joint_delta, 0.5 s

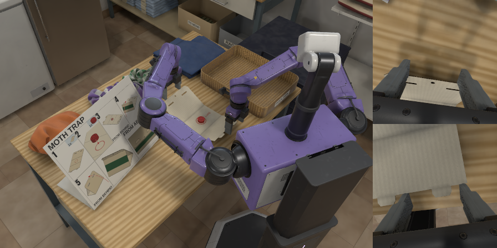R joints 115 15 74 114 85 87 39, 342 30 857, -1 -1 -100, 47 -88 0, 79. L joints 101 33 78 70 66 107 30, 615 213 872, 1 1 -100, 47 -88 0, 81. Torso joints 625. Base. Camera -445 565 1921, 61 -25 -75, -37 -93 1

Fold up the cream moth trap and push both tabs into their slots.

R496502497503493492506500 L494495499488506497493500 B500500500
